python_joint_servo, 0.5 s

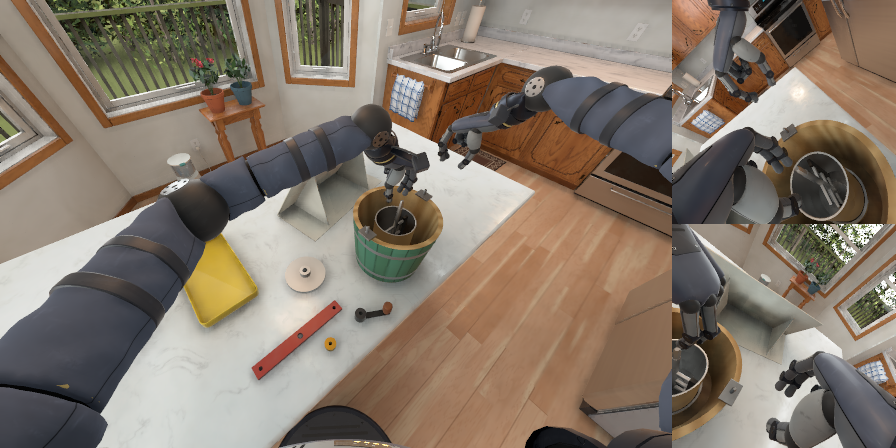R joints 103 51 -104 68 113 -54 -23, 670 -327 299, 0 0 -100, 82 57 0, 34, tips 15 22 124, 24 71 125, 6 71 125, -10 40 66, -22 39 59. L joints 80 -2 -74 68 65 -66 15, 584 -168 263, 0 0 -100, -60 80 1, 34, tips 15 -23 124, 23 -71 126, 6 -71 126, -10 -40 67, -22 -39 60. Torso joints 873. Base. Head -2 48. Camera 129 -3 663, 67 -2 -74, -4 -100 0
right.servo_j([1.789, 0.884, -1.819, 1.192, 1.964, -0.943, -0.399])
right.gripper.move(0.034)
right.move_thumb(0.015, 0.022, 0.124)
right.move_index(0.024, 0.071, 0.125)
right.move_middle(0.006, 0.071, 0.125)
right.move_ring(-0.010, 0.040, 0.066)
right.move_little(-0.022, 0.039, 0.059)
left.servo_j([1.402, -0.028, -1.291, 1.190, 1.143, -1.145, 0.265])
left.gripper.move(0.034)
left.move_thumb(0.015, -0.023, 0.124)
left.move_index(0.023, -0.071, 0.126)
left.move_middle(0.006, -0.071, 0.126)
left.move_ring(-0.010, -0.040, 0.067)
left.move_little(-0.022, -0.039, 0.060)
torso.move(0.873)
base.move(0.000, 0.000, 0.000)
head.move(-0.037, 0.837)

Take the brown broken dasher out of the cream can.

right.servo_j([1.763, 0.840, -1.777, 0.934, 2.063, -1.048, -0.619])
right.gripper.move(0.033)
right.move_index(0.024, 0.070, 0.125)
right.move_middle(0.006, 0.070, 0.125)
right.move_ring(-0.010, 0.040, 0.065)
right.move_little(-0.021, 0.040, 0.059)
left.servo_j([1.443, -0.071, -1.355, 1.127, 1.190, -1.091, 0.277])
left.move_thumb(0.015, -0.022, 0.124)
left.move_index(0.023, -0.072, 0.126)
left.move_middle(0.006, -0.072, 0.125)
left.move_little(-0.021, -0.039, 0.059)
